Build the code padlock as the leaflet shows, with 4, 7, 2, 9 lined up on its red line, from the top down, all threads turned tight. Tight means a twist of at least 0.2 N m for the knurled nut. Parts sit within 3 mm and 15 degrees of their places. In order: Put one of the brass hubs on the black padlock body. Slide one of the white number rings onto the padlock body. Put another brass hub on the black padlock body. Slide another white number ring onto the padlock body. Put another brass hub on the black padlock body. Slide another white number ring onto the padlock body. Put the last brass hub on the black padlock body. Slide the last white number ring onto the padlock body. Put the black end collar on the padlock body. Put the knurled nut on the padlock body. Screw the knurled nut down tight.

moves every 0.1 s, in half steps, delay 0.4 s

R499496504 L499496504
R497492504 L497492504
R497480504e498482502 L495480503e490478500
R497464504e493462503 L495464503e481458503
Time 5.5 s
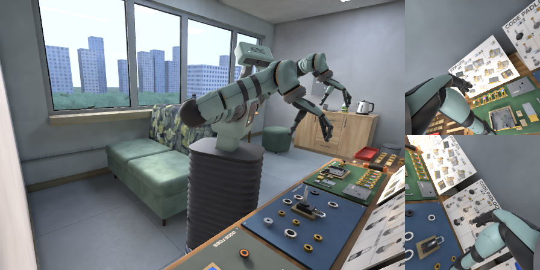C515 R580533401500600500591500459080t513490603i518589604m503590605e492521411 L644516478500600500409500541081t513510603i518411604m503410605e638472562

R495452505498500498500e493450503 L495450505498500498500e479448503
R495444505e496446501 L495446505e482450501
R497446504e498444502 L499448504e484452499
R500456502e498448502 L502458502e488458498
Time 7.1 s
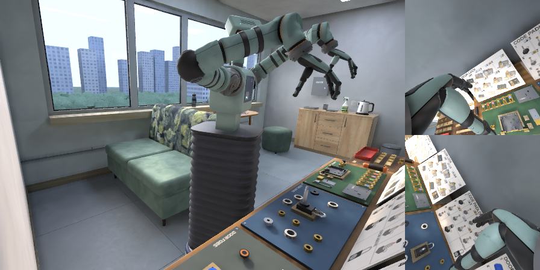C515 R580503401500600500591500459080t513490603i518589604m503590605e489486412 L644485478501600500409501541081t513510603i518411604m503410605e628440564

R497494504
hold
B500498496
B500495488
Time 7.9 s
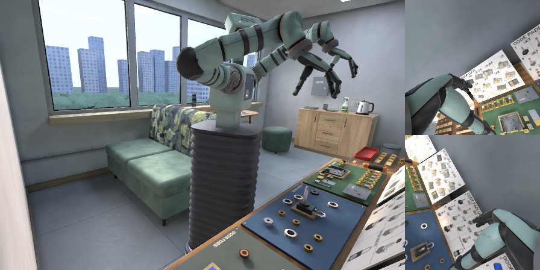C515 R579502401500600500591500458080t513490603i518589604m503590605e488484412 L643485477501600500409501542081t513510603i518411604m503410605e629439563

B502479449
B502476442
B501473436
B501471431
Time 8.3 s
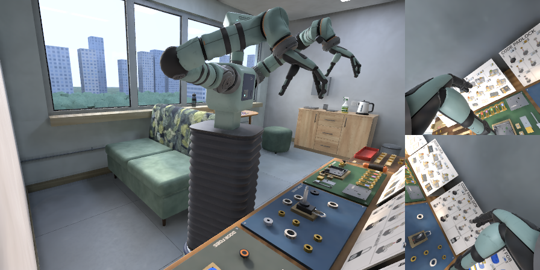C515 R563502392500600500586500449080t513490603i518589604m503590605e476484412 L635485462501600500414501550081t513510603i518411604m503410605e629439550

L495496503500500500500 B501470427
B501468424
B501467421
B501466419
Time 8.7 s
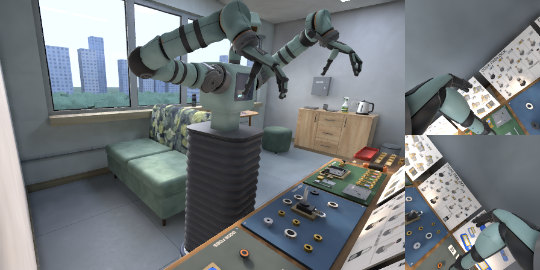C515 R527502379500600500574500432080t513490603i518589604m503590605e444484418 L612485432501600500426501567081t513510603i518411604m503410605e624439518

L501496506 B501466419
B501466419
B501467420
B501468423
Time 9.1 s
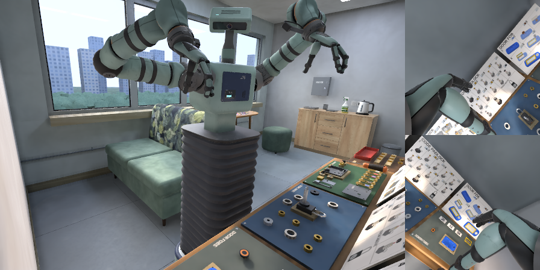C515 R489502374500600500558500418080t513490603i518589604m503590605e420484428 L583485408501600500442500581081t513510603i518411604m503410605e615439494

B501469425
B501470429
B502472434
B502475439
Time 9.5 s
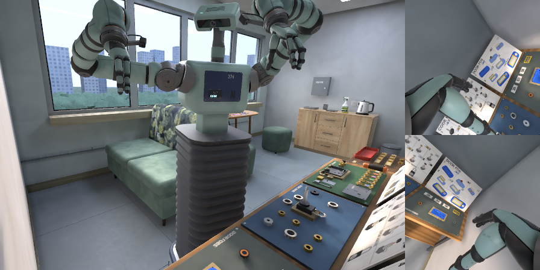C515 R445502379500600500536500407080t513490603i518589604m503590605e391484448 L544485389501600500464500593081t513510603i518411604m503410605e596438464

B501477445
B501480452
B501483460
B501486467
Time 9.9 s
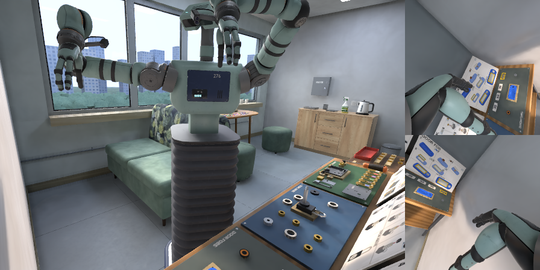C515 R408502392500600500516500401080t513490603i518589604m503590605e370484471 L507485380501600499484501599081t513510603i518411604m503410605e574438442

B501490475
B500493484
B500497492
hold
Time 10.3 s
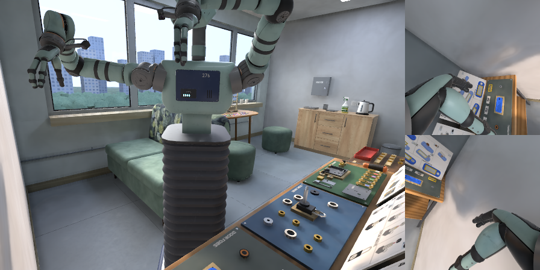C515 R386502404500600500502500400080t513490603i518589604m503590605e358484489 L483485379500600499498501600081t513510603i518411604m503410605e556439430

hold
hold
hold
hold
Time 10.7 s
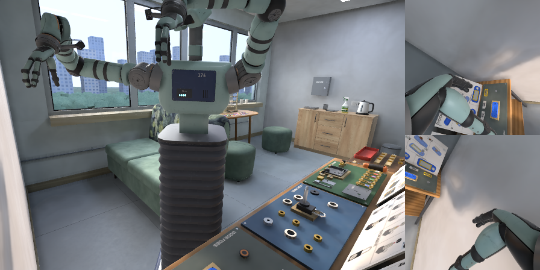C515 R379502409500600500497500400080t513490603i518589604m503590605e355484496 L475485379500600499502501600081t513510603i518411604m503410605e549439426

hold
hold
Li501500500m501500500
Li502500500
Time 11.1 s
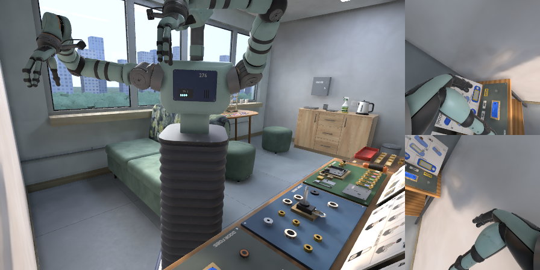C515 R380502408500600500497500400080t513490603i518589604m503590605e355484496 L476485379500600499502501600081t513510603i518411604m503410605e549439426

Lm502500500
hold
hold
hold
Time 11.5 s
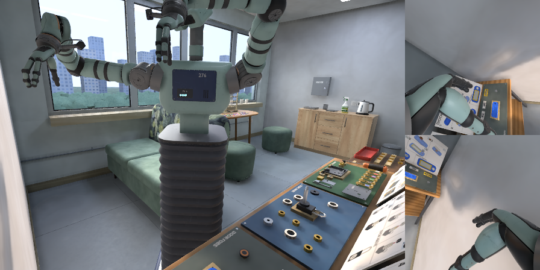C515 R380502408500600500497500400080t513490603i518589604m503590605e355484496 L476485379500600499502501600081t513510603i518411604m504411605e549439426

hold
L504498503
L504502503500502500500
L499514504500504498500e498518488
L497526506503508496500e500534476
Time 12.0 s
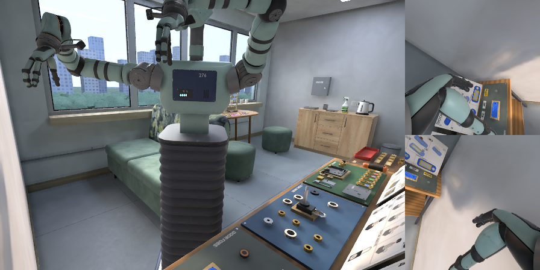C515 R380502408500600500497500400080t513490603i518589604m503590605e355484496 L476485379500600499502501600081t513510603i520411604m505411605e549439426

L493538505503514496500e501546468
L491548507503518496500e505562460
L490556509503518496500e505580456
L492558509502518500500e509596457
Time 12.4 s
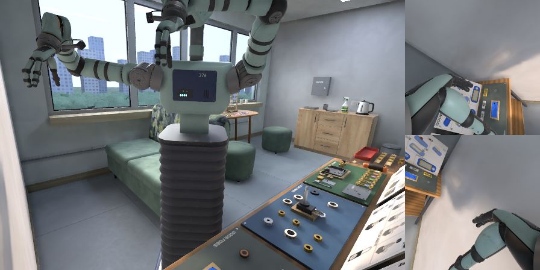C515 R380502409500600500497500400080t513490603i518589604m503590605e355484496 L475488380502600500506500600081t513510603i520411604m505411605e549442423

L495556507499518506500e515616458
L500550502496516511500e518628465
L509544493495510515500e520638477
L525542484495500517500e522650490
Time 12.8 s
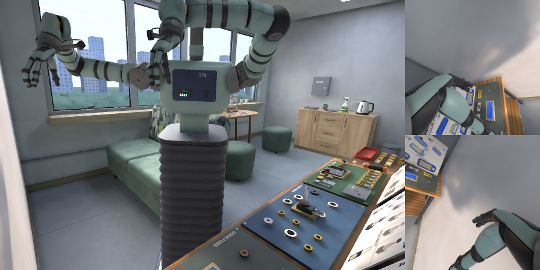C515 R380502408500600500497500400080t513490603i518589604m503590605e355484496 L473499381504600502518498598081t513510603i520411604m505411605e550453417

L545538473492490521500e525656506
L569540465492480521500e528662525
L596544457493468519500e527656543
L627556457495456515500e528650560
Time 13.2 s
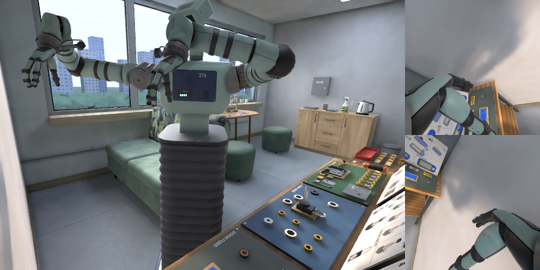C515 R380502408500600500497500400080t513490603i518589604m503590605e355484496 L473510379495600499527502596081t513510603i520411604m505411605e554481409

L652568465498448512500e526640575
L672580478501442504500e522628587
L687590499507438497500e519612594
L689594524512438492500e516596598
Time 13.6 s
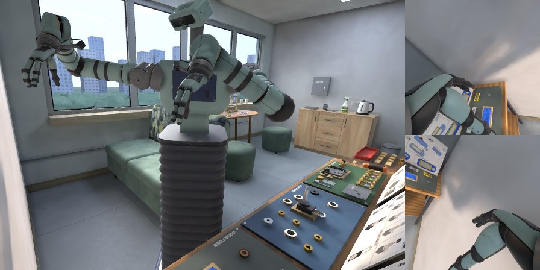C515 R380502408500600500497500400080t513490603i518589604m503590605e355484496 L494521369479597491503509600081t513510603i520411604m506411605e562523418

L681590545514440488500e512576595
L666584561517444485500e507562590
L645572569517452485500e505548580
L618558569517460485500e503536567
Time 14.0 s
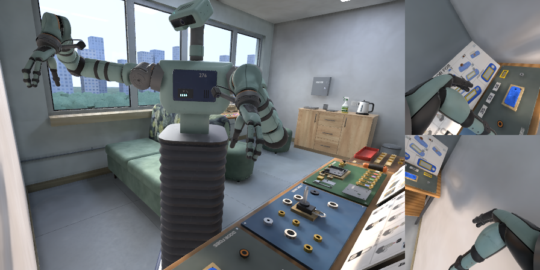C515 R380502408500600500497500400080t513490603i518589604m503590605e355484496 L533541368483598487460505591081t513510603i520411604m506411605e567548438

L589542560514470486500e502524551
L558524542510480491500
L529510523505490495500
L509502508503496496500
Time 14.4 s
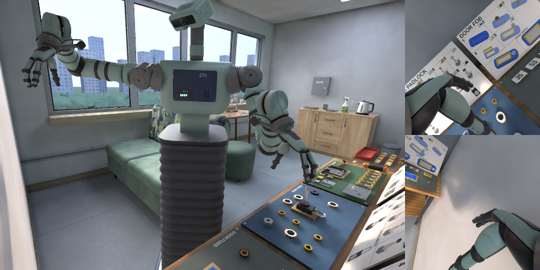C515 R380502409500600500497500400080t513490603i518589604m503590605e355484496 L566557382495600496430500571081t513510603i520411604m506411605e569559457

hold
hold
hold
hold
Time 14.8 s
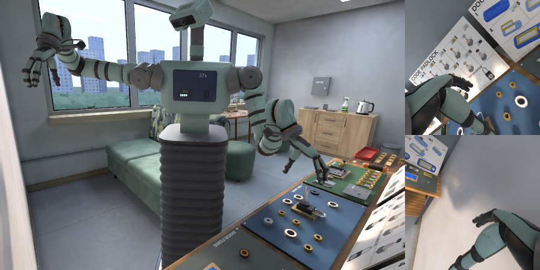C515 R380502408500600500497500400080t513490603i518589604m503590605e355484496 L574561388500600500423500564081t513510603i520411604m506411605e570561462

hold
L503494505
hold
hold
L502510500t500499500i500504501m500502500
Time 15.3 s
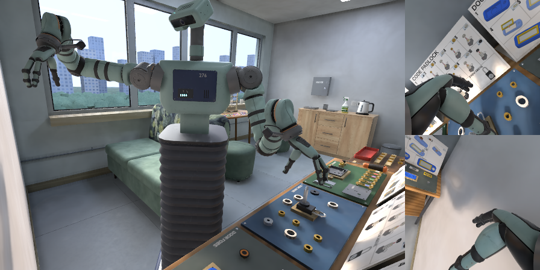C515 R380502408500600500497500400080t513490603i518589604m503590605e355484496 L574561388500600500423500564081t513510603i520411604m506411605e569561461

L502524500t500493501i500510501m500507500
L504542503500500502500t500489501i500514501m500512500
L504558501t500485501i500512500m500512500
L504572501t500487500i500511500m500512500e543494534
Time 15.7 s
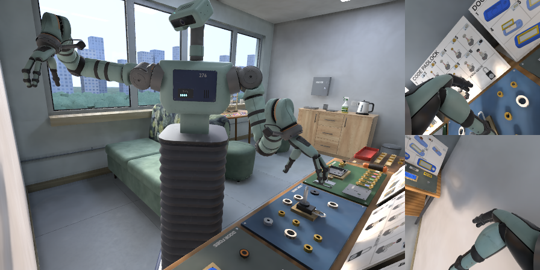C515 R380502408500600500497500400080t513490603i518589604m503590605e355484496 L574561388500600500423500564081t513510603i520411604m506411605e569561461

L504582501t500489500i500504500m500511500e543492532
L504578501t500494500i500505500m500505500
L502564500t500496500m500505500
L502546502t500490499i500506499m500504499
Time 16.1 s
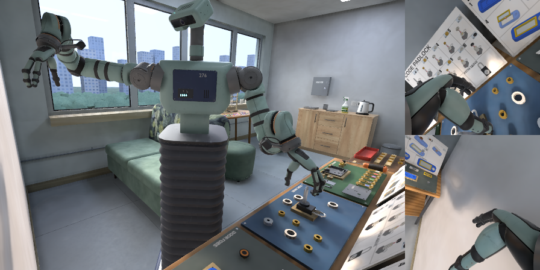C515 R380502408500600500497500400080t513490603i518589604m503590605e355484496 L574572388500600500423500564061t513498605i520426605m506422605e574561466

L502530502t500499500i500501500m500502500
L502514502t501488499i500506500m500506499
Lt500504500i500499500m500500501
Lm500499500
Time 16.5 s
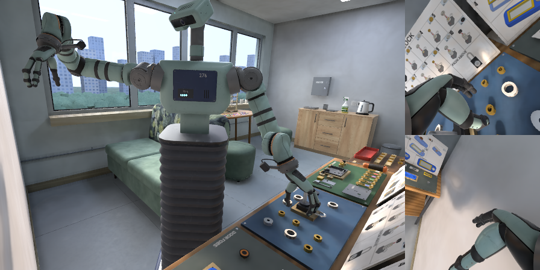C515 R380502408500600500497500400080t513490603i518589604m503590605e355484496 L574588387500600501423500564046t513490605i520431605m505431605e581560471

hold
hold
hold
L502500500
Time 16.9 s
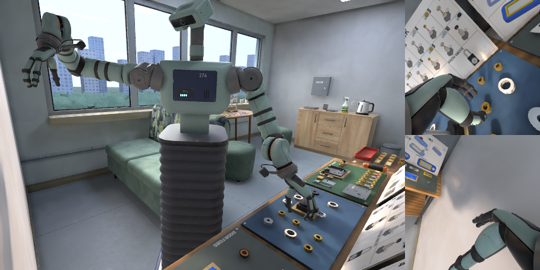C515 R380502408500600500497500400080t513490603i518589604m503590605e355484496 L574591387500600500423500564037t513484604i520435605m505434605e582560472

L502508500500502500500
L500518500
L500522502
L502522502e510496504
L502520502
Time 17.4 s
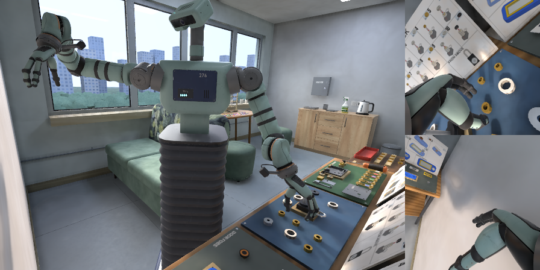C515 R380502408500600500497500400080t513490603i518589604m503590605e355484496 L575592387500600500423500564044t513489604i520433605m506432605e582560472

L502518502
hold
hold
L502500502
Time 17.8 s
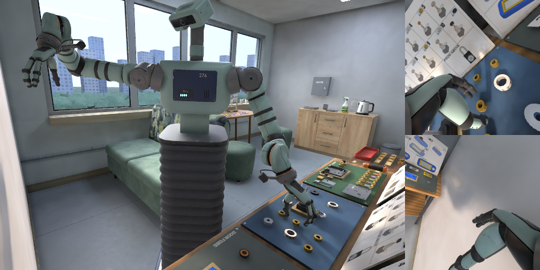C515 R380502408500600500497500400080t513490603i518589604m503590605e355484496 L574597387500600500423500564044t513489604i520433605m506432605e583559473

Lm500500501
Lt500497501i500502501m500502501
Lt500495500i500505500m500504500
Lm500505500
Lt500495500i500505500m500505500
Lt500496500i500505500m500505500
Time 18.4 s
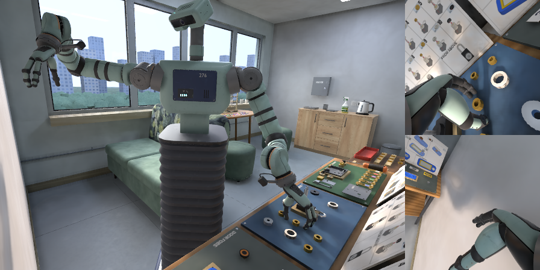C515 R380502409500600500497500400080t513490603i518589604m503590605e355484496 L574599387500600500424500564044t513489604i520433605m506432605e583559473

Lt500496500m500505500
Lt500496500i500505500m500505500
Lt500496500i500505500m500505500
Lt500496500i500505500m500505500
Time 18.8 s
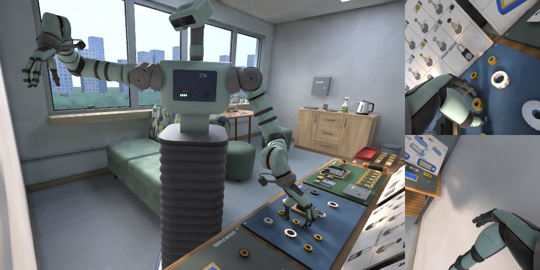C515 R380502409500600500497500400080t513490603i518589604m503590605e355484496 L574599387500600500423500564034t513484605i520437605m506437605e583559473

Lt500495500i500506500m500505500
Lt500495500i500506500m500505500
Lt500495500i500507500m500505500
Lt500495500i500507499m500505500
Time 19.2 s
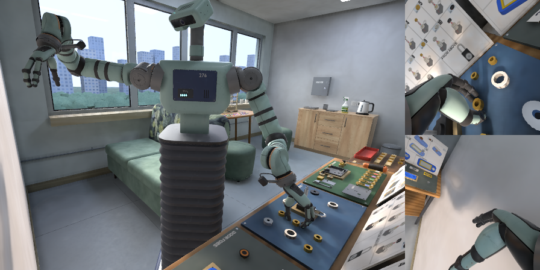C515 R380502409500600500497500400080t513490603i518589604m503590605e355484496 L574599387500600500423500564026t513481605i520441606m506444605e583559473

Lt499500500i500508499m500503500
Li500508500m500499500
Lt500496499i499502499m500502499
Lt501489497i499503498m500504498
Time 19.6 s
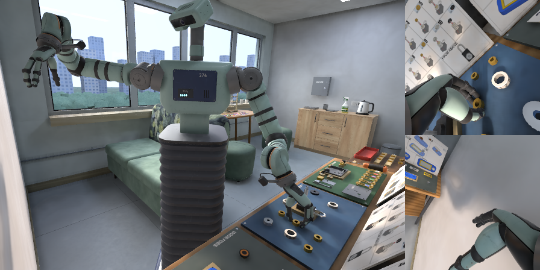C515 R380502409500600500497500400080t513490603i518589604m503590605e355484496 L575599387500600500423500564017t513476605i520446606m506448606e583559473

Lt502484495i498505497m499507497
L502500500
L502488500t502487496
L502474502500504500500
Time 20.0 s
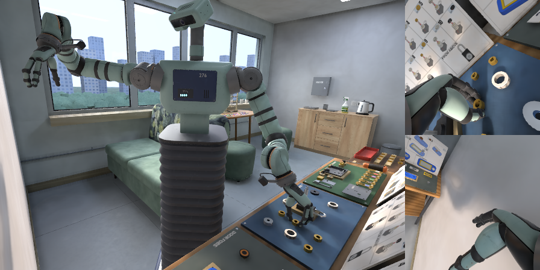C515 R380502409500600500497500400080t513490603i518589604m503590605e355484496 L575599387500600500423500564015t512477605i521449606m506449605e583559473

L502464502500514500500t501488497i499507498
L503460505500526500500
L507456507500544500500e562466517
L509454510500558500500e582448520
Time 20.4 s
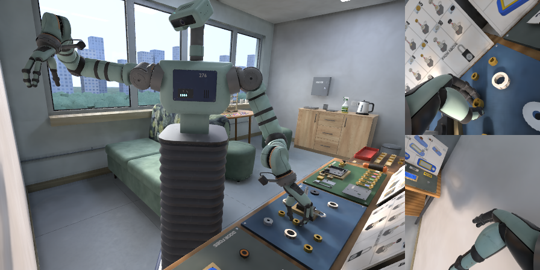C515 R380502408500600500497500400080t513490603i518589604m503590605e355484496 L574597387500600500424500565013t513474604i520448605m505449605e583559473

L508452512500568502500
L509450510500572502500
L509448510500572502500
L509448510500572502500
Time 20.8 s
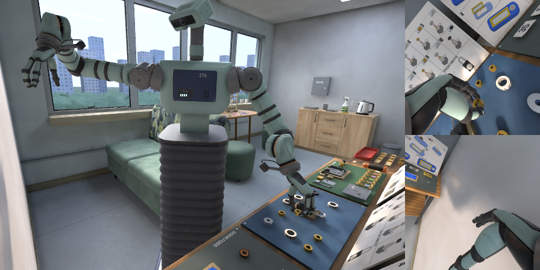C515 R380502408500600500497500400080t513490603i518589604m503590605e355484496 L575588388501600500448500585013t513475604i520448605m505450605e595552476

L509448510500574502500
L510454514502574502500
L516470523502572502500e537430510
L525486531500572502500e524450516
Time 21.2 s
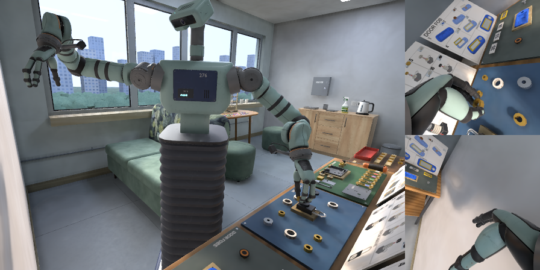C515 R380502409500600500497500400080t513490603i518589604m503590605e355484496 L577579390501600500493500600013t513475604i520448605m505450605e608540479

L531498536500572502500e514468514
L532502536500570502500e507486509
L529504535500564502500
L523504530500556502500
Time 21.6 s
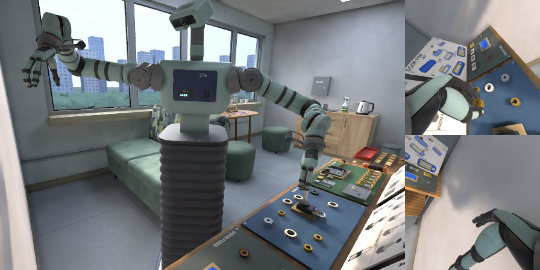C515 R380502408500600500497500400080t513490603i518589604m503590605e355484496 L580571395501600500553499585013t513474604i520448605m505450605e620521482

L517502521500542500500
L512500514502528500500
L507500509502514500500
Lt500488496
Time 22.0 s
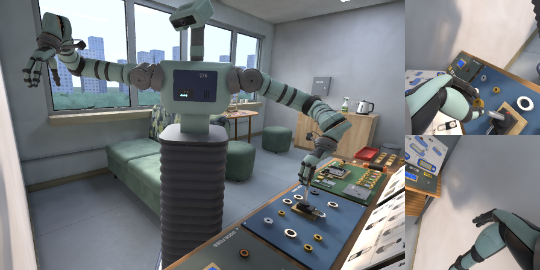C515 R380502409500600500497500400080t513490603i518589604m503590605e355484496 L586572403500600499586501551013t513474604i520448605m505450605e621519483

hold
hold
L500504500
L500514498
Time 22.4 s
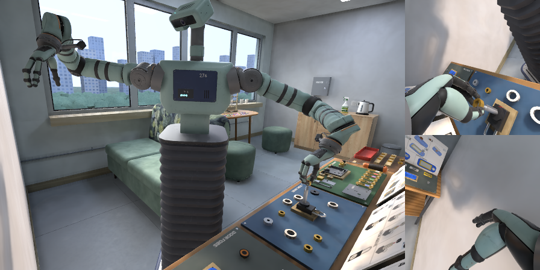C515 R380502408500600500497500400080t513490603i518589604m503590605e355484496 L588573404500600500592500539013t513474604i520448605m505450605e621519482

L500518500
L500518500
L500518500
L500520502
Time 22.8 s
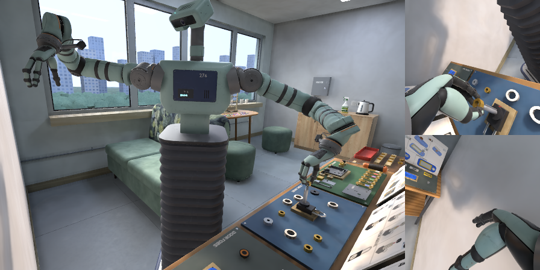C515 R380502409500600500497500400080t513490603i518589604m503590605e355484496 L588574404500600500592500539013t513474604i520448605m505450605e621519482

L500528502
L502536502
L500536502
L500532502
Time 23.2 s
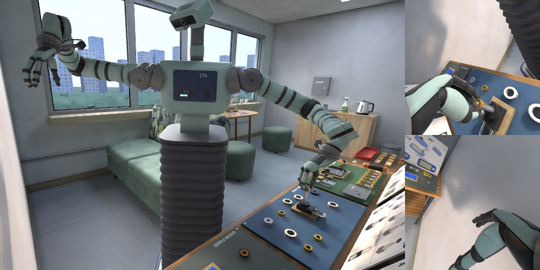C515 R380502408500600500497500400080t513490603i518589604m503590605e355484496 L588579404500600500592500539013t513474604i520448605m505450605e619522481

L500524502
L502516502
hold
hold
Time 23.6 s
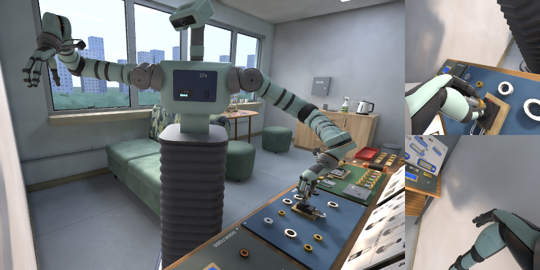C515 R380502408500600500497500400080t513490603i518589604m503590605e355484496 L588588404500600500592500539013t513474604i520448605m505450605e617528481

L500500500
hold
Lt500491498i499505499m500504499
L502498502t500497500i500501500m500501500
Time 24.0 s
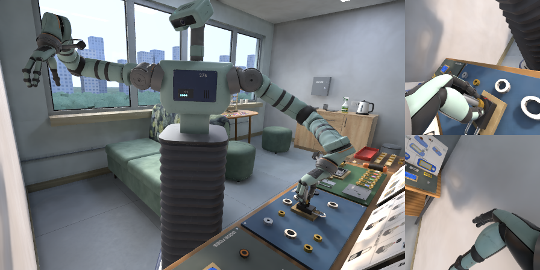C515 R380502409500600500497500400080t513490603i518589604m503590605e355484496 L588590404500600500592500539013t512475604i520449605m505450605e616530481

Lt500501500i500499500m500499500
L502498500i500498500m500499500
Lt500502500i500498500m500498500
L500496502t500502500i500497500m500497500
L500490502t500506500i500493500m500492500
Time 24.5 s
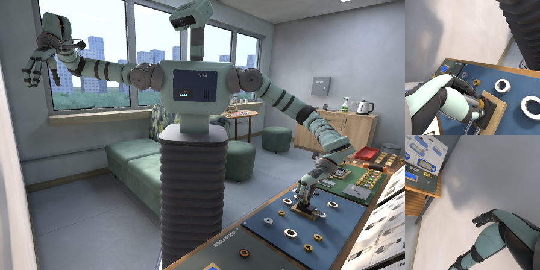C515 R380502409500600500497500400080t513490603i518589604m503590605e355484496 L588590404500600500592500539015t512476605i520448606m505449605e616530481

L500478500t500510500i500488500m500487500
L500462500500498500500t501512500i500486500m500486500
L500438502500492500500i500490500
L497418506500486500500
L482422525500480500500t500502500
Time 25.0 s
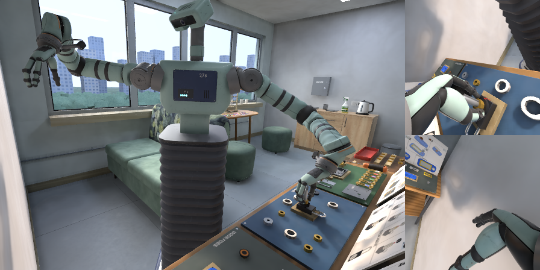C515 R380502409500600500497500400080t513490603i518589604m503590605e355484496 L588589404500600500592500539021t512478605i520445605m505445605e616529481

L468444547500476500500m501500500
L462496556500476502500
L463550553502478502500e489528553
L476578533502480502500
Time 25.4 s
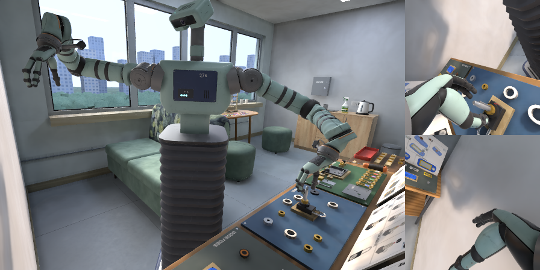C515 R380502408500600500497500400080t513490603i518589604m503590605e355484496 L588577404500600500590500545045t513489605i520432606m505432605e620521483

L492582511500484502500
L500566500500490500500
L500544500500494500500
L500520502
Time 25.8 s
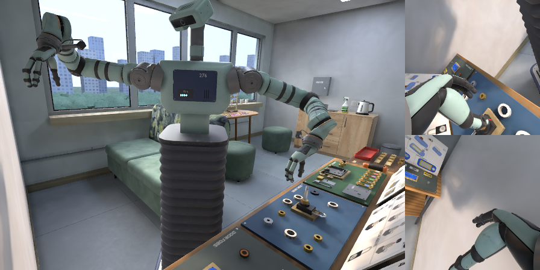C515 R380502409500600500497500400080t513490603i518589604m503590605e355484496 L580576415500600500580500560046t513490605i520431605m506432605e622517494

hold
L500498500
hold
L502498500
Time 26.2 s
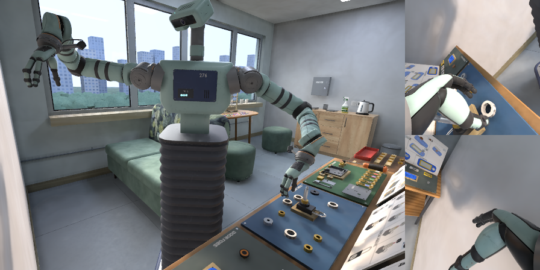C515 R380502408500600500497500400080t513490603i518589604m503590605e355484496 L579591416499600500574500567046t513490605i520431605m506432605e617527497

L509496506500490498500
L518496511500478498500
L530498517500462500500
L537498522498448500500e486504558
